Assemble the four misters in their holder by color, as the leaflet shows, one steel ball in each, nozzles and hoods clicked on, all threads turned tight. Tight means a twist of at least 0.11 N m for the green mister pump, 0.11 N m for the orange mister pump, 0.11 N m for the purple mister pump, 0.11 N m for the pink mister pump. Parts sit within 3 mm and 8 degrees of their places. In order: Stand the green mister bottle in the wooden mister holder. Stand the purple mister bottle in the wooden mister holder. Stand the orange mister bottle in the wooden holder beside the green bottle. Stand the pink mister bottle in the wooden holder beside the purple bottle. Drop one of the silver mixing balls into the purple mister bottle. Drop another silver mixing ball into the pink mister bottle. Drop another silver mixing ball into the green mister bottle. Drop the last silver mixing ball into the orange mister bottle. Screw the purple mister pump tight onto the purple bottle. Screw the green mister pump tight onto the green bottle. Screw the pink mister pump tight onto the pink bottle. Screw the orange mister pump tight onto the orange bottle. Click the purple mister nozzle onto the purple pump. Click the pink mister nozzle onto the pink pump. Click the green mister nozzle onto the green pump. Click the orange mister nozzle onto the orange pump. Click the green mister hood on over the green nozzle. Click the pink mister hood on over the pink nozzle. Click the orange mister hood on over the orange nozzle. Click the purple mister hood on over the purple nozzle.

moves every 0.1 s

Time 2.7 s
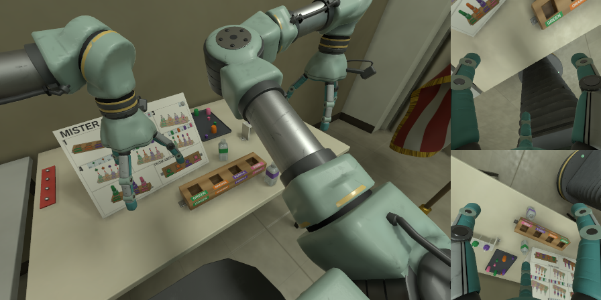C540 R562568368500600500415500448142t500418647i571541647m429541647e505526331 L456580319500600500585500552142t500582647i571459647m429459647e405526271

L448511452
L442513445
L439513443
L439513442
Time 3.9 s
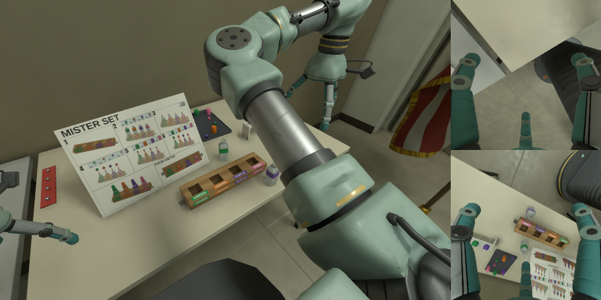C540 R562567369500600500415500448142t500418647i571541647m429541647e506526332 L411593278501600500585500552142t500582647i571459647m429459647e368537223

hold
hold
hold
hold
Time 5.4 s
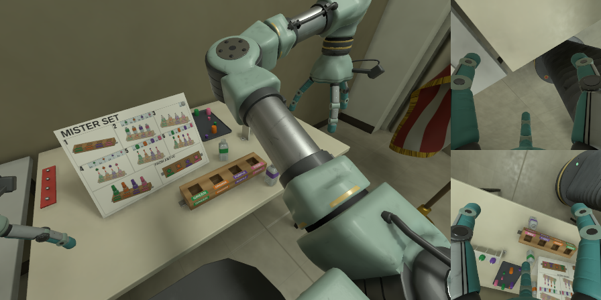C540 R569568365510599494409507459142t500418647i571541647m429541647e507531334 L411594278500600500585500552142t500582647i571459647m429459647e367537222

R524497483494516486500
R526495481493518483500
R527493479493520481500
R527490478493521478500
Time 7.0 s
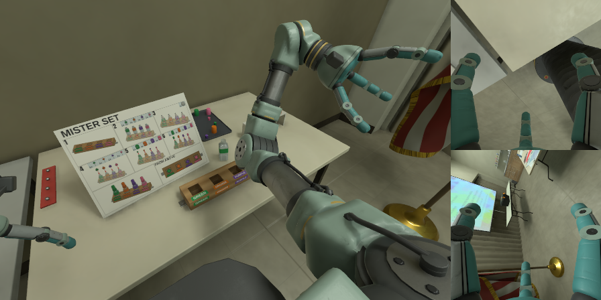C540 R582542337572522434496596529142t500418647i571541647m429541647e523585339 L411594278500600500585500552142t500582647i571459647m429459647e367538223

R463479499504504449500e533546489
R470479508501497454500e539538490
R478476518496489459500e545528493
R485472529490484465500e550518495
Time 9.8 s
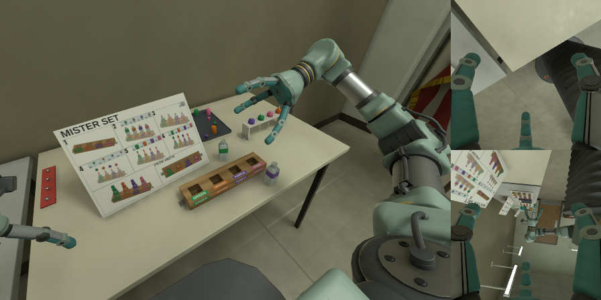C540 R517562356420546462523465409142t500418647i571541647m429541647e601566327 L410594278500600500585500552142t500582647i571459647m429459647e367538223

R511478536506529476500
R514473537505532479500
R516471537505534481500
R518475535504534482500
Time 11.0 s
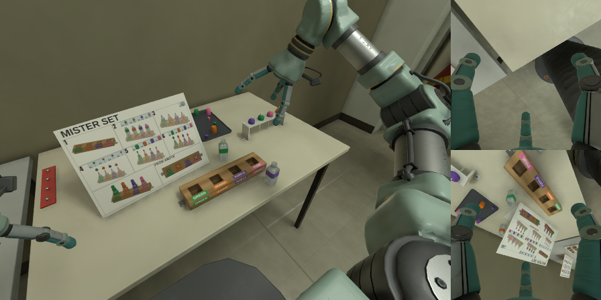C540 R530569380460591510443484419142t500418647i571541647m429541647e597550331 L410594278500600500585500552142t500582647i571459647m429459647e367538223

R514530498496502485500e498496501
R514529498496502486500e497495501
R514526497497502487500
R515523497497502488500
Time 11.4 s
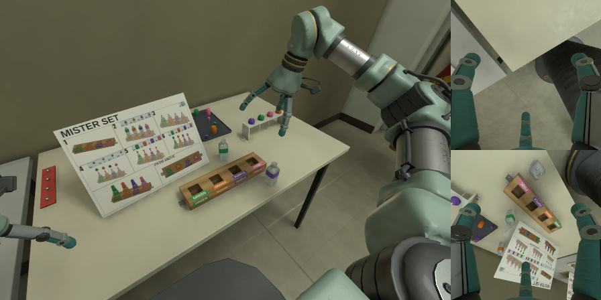C540 R535579380476597506439490421142t500418647i571541647m429541647e597548331 L410594278500600500585500552142t500582647i571459647m429459647e367538223

R515520497497502489500
R514518497497502490500e497495502
R513517497497502490500
R512515497498502491500
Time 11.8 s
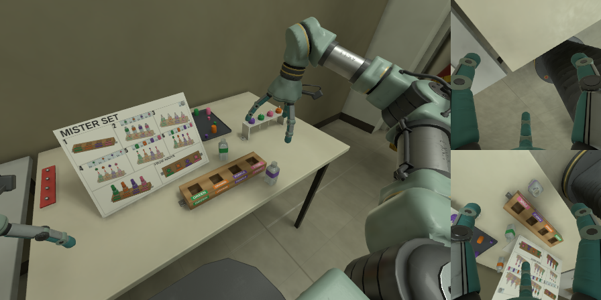C540 R541586379488599503437494423142t500418647i571541647m429541647e597548331 L410594278500600500585500552142t500582647i571459647m429459647e367538223

R511513497498501492500
R510511497499501493500
R509509497498501494500
R508507497499501495500e498497501
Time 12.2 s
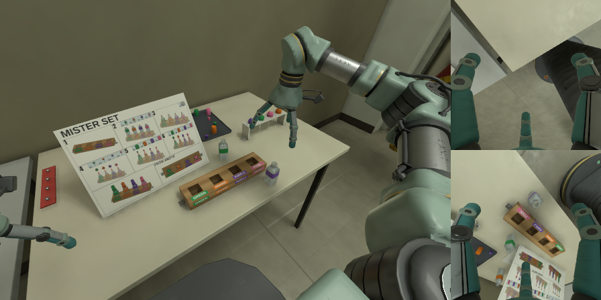C540 R544591379496600501435498424142t500418647i571541647m429541647e597548331 L411594278500600499585500552142t500582647i571459647m429459647e367538223

R506505497
R504503497500500498500
R503501498
R502500498500500499500
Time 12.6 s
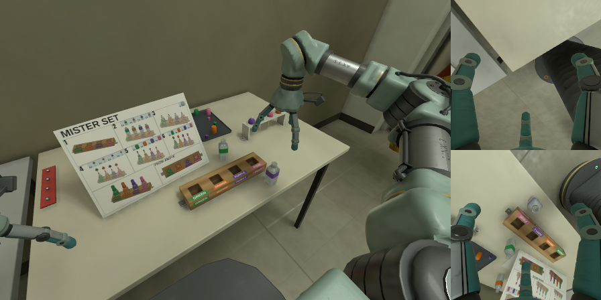C540 R546592378499600500435500424142t500418647i571541647m429541647e597547331 L410594278500600500585500552142t500582647i571459647m429459647e367538223

hold
hold
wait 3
R499497498
R499496497
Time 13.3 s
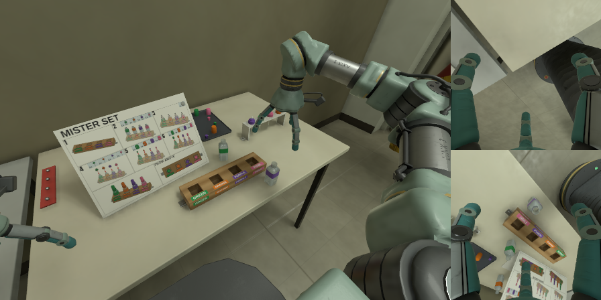C540 R547593378500600500435500424142t500418647i571541647m429541647e597547330 L410594278500600500585500552142t500582647i571459647m429459647e367538223

hold
hold
hold
R492502503500502500500t500502500i499499500m501499500
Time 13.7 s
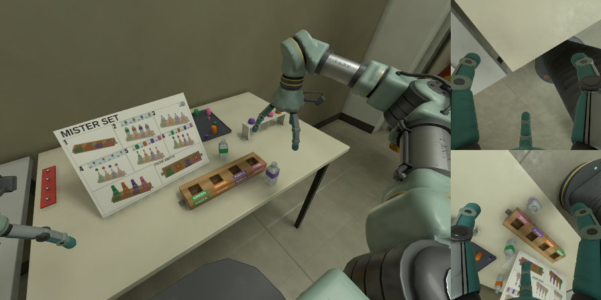C540 R546592378500600500435500424142t500418647i571541647m429541647e597547330 L410594278500600500585500552142t500582647i571459647m429459647e367538223

R481505510500504500500t500510500i491495500m509495500
R463512521500507500500t500512500i490494500m510494500
R447518530500509500500t500510500i491495500m509495500
R435522537500511500500t500507499i491495499m509495499
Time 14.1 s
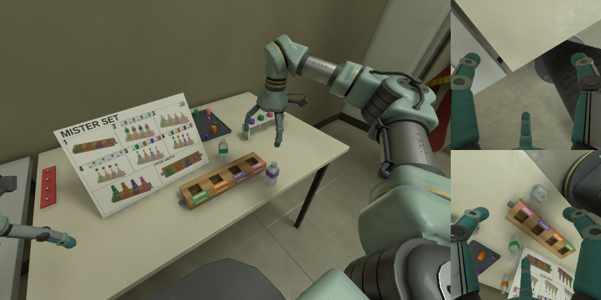C540 R535596385500600500429500429122t500431647i560534647m440534647e588548336 L410594278500600500585500552142t500582647i571459647m429459647e367538223

R430524540500512500500t500506500i491495500m509495500
R432524538500512500500t500505500i490495500m509495500
R437522535501512500500t500506500i490494500m510494500
R444521531501511500500t500507500i490494500m510494500
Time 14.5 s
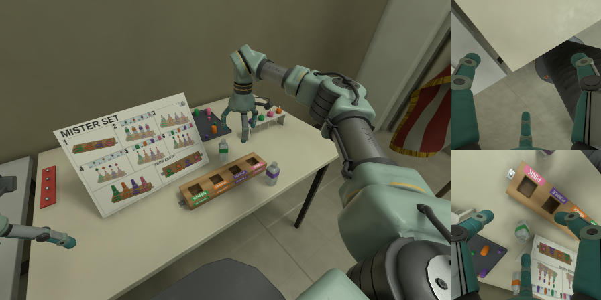C540 R513605398500600499420499439098t500439647i548528647m452528647e564551345 L411594278500600500585500552142t500582647i571459647m429459647e367538222

R451521527501510500500t500508500i490494500m510494500
R462521521501507500500t500508500i490494500m510494500
R473520514501505500500t500508500i490494500m510494500
R485513507t500508500i490494500m511494500
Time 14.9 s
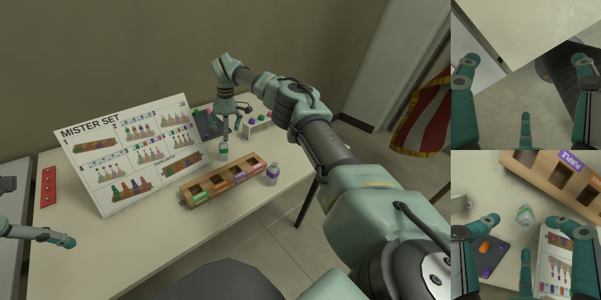C540 R501612405500600499416500446073t500449647i536521647m464521647e542554346 L411594277500600500585500552142t500582647i571459647m429459647e367538222

Rt500509500i489494500m511494500
R499500500t500512500i495497500m505497500
Rt500512500i495497500m505497500
Rt500512500
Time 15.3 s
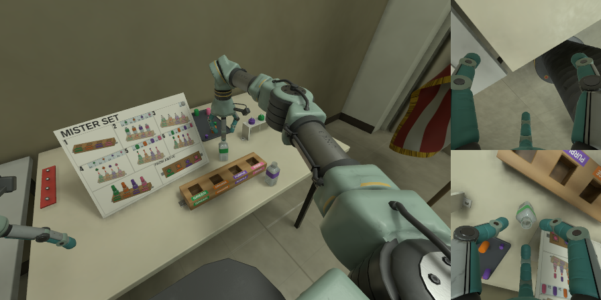C540 R500613406500600499415500447051t500463647i528516647m472516647e539555346 L411594277500600500585500552142t500582647i571459647m429459647e367538222

Rt500504499i492496498m508496498
Rt500518493i475486488m525486488
R501504497t500505500i496498500m504498500
R501514497i503501503
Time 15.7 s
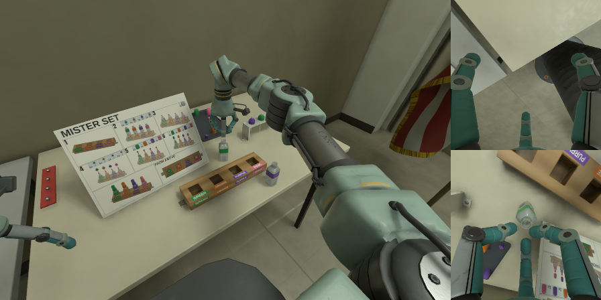C540 R500613406500600500415500447024t500474645i515509643m485509643e539555346 L411594277500600500585500552142t500582647i571459647m429459647e367538222

R501523496t500498503m491505505
R501527497t500502501
R501522497t500503499i496498498m504497498
R501513498t500502500i500501500m499500500
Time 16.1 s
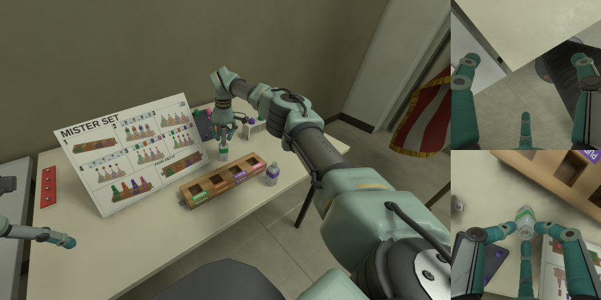C540 R500622405500600499415500447030t500475646i519511646m481511645e539560346 L411594277500600500585500552142t500582647i571459647m429459647e367538222

Ri501501500
hold
Rm499501501
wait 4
R502499497
hold
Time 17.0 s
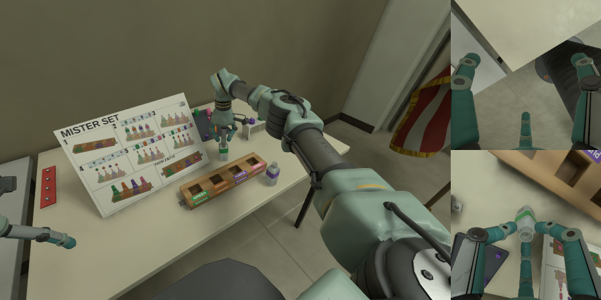C540 R500623405500600499415500447033t500475646i521512646m479512647e539561346 L411594277500600500585500552142t500582647i571459647m429459647e367538222

hold
hold
hold
Rt500508500i493496500m507496500
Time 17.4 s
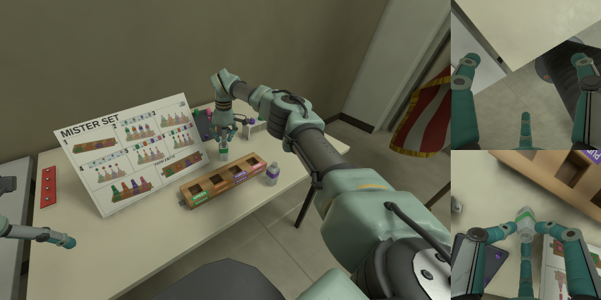C540 R500623405500600500415500447032t500476646i521512646m479512647e540561346 L411594277500600500585500552142t500582647i571459647m429459647e367538222

Rt500501500i498499500m503498499
Rt500505498i493496497m507496497
Rt500505500i496497500m504497500
Rt500503501i497498501m502499501
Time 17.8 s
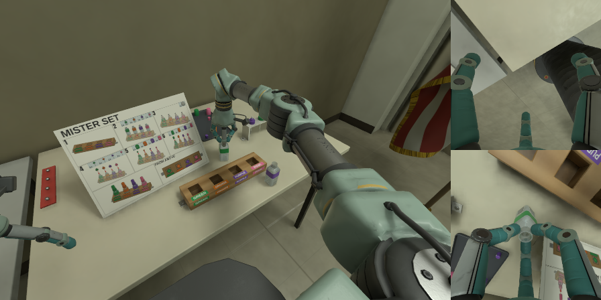C540 R500623405500600499415500447019t500482646i515509646m485509646e540561346 L411594277500600500585500552142t500582647i571459647m429459647e367538222

Rt500500501i503501501m498501501
Rt500501499i497498498m503498498
Rt500505497i493496496m508496496
Rt500510496i487493494m513492494
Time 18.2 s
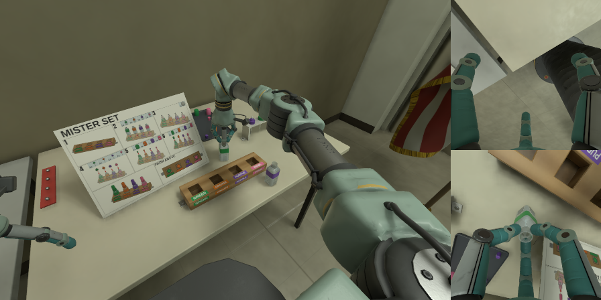C540 R500623405500600499415500447017t500483646i514508645m486508646e540561346 L411594277500600500585500552142t500582647i571459647m429459647e367538222

hold
R500495498m511494495
R500489498
R496481490501498500500
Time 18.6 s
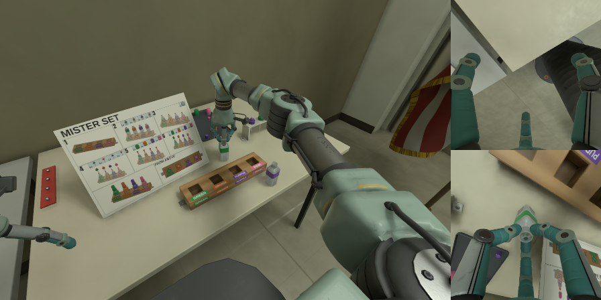C540 R500621405500600499415500447016t500484646i514508646m487508646e540561346 L411594277500600500585500552142t500582647i571459647m429459647e367538222

R491473477501494500500m511493494
R484470461501490500500
R478473448500487500500
R473478438499485500500
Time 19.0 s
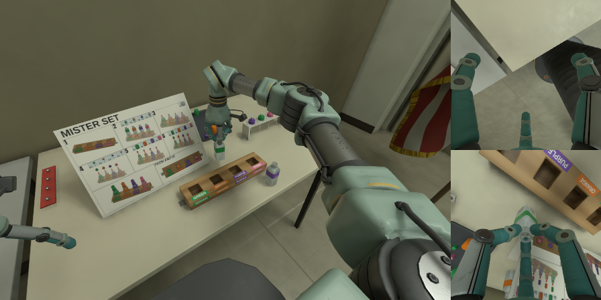C540 R494613393500600501422501438016t500484646i514508646m486508646e547556347 L411594277500600500585500552142t500582647i571459647m429459647e367538222

R469481432499484500500
R468483429499483500500
R468484430500483500500
R471487434499484500500
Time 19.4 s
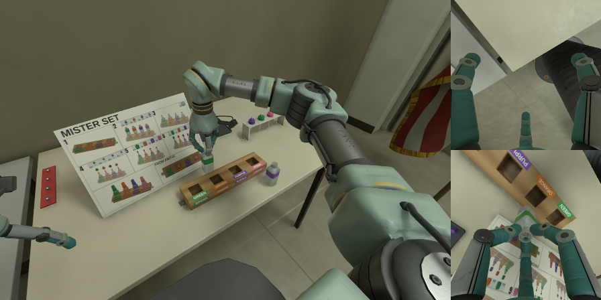C540 R484608371500600501435501424016t500484646i514508646m486508646e551554347 L411594278500600500585500552142t500582647i571459647m429459647e367538222

R473492438499485500500
R478499449499488500500
R483507462499491500500
R490510477499494501500
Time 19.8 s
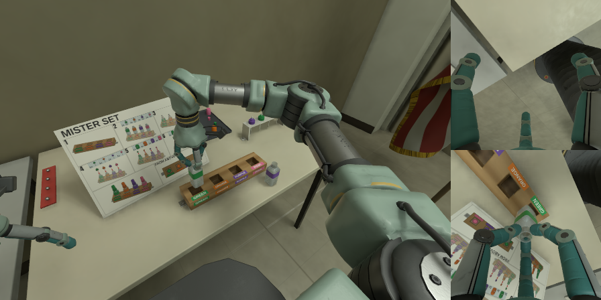C540 R477608356501600500445501416016t500484646i514508646m486508646e547554347 L411594278500600500585500552142t500582647i571459647m429459647e367538223

hold
R499503495
R501500498500500500500
hold
hold
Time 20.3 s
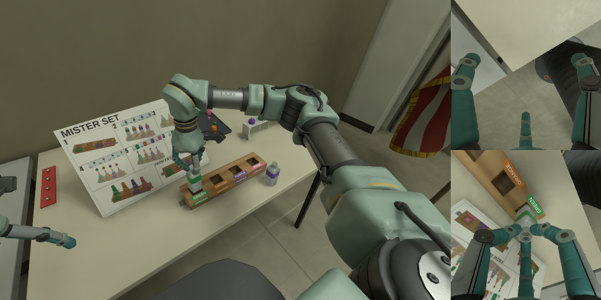C540 R476610354500600500447500415016t500484646i514508646m486508646e546556347 L411594278500600500585500552142t500582647i571459647m429459647e367538223

hold
hold
R500499500
hold
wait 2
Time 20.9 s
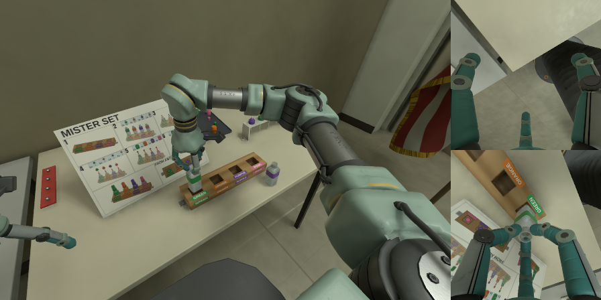C540 R476610354500600500447500415016t500484646i514508646m486508646e546556347 L411594278500600500585500552142t500582647i571459647m429459647e367538223

R500505501500504500500
R500511501500508500500
R500520501500508500500
R500525500
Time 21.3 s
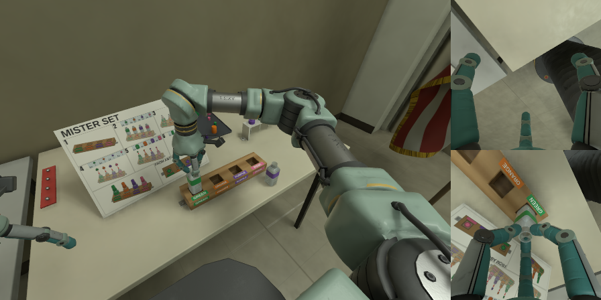C540 R476614355500600500441500419016t500484646i514508646m486508646e546558347 L411594278500600500585500552142t500582647i571459647m429459647e367538223

R501524500
R501518499500501500500
R501510499
hold
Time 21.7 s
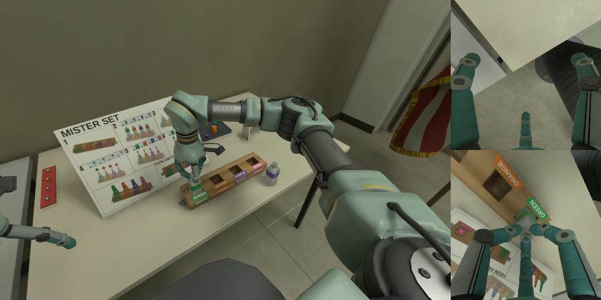C540 R476620355500600500440500420016t500484646i514508646m486508646e546563347 L411594278500600500585500552142t500582647i571459647m429459647e367538223

Ri490493495m511493494
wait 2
Rt500504498i494497497m505496497
Rt500501500i499500500m500500501
Rt500499500i501501500m499501500
Rt500497500i502501500m498501500
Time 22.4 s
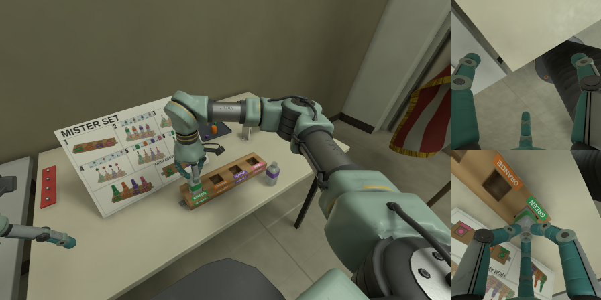C540 R476620355500600500440500420018t500483646i515509646m485508647e546563347 L411594278500600500585500552142t500582647i571459647m429459647e367538223

Rt500496500i503502500m497502500
Rt500492500i507504500m492504500
Rt500490500i509506500m490506500
hold
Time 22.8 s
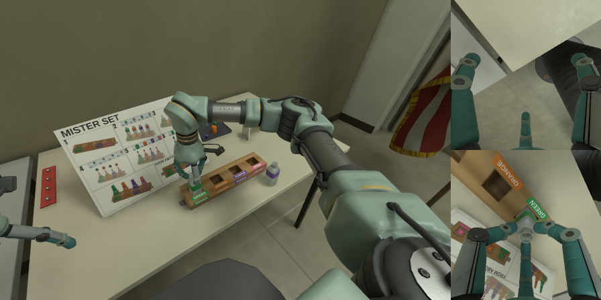C540 R476620354500600500440500420033t500474646i521512646m479512646e546563347 L411594278500600500585500552142t500582647i571459647m429459647e367538223

hold
hold
R501494500
R502486500
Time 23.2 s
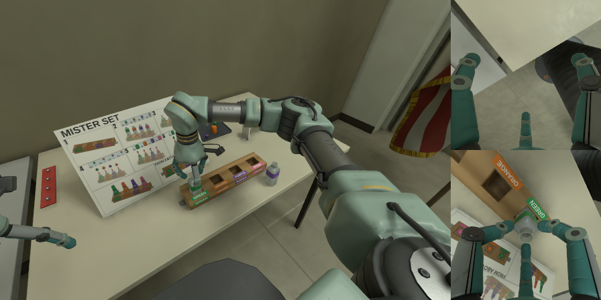C540 R476620354500600500440500420043t500470646i525515646m474515646e546563347 L411594278500600500585500552142t500582647i571459647m429459647e367538223

R511474502501499500500
R526461505501497500500
R545460510500495500500
R563470514500493500500
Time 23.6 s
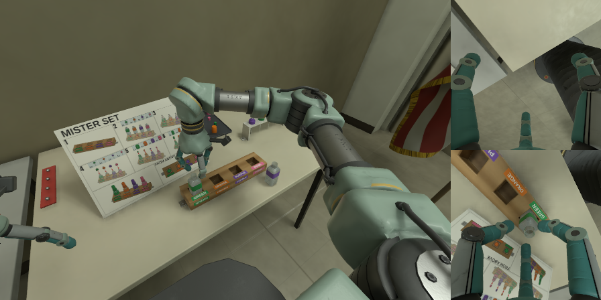C540 R482610356500600500442500419043t500470646i525515646m474515646e552556347 L411595278500600500585500552142t500582647i571459647m429459647e367538223

R574485517499493500500
R580495518500493500500
R581499518500493500500
R582501518500493500500
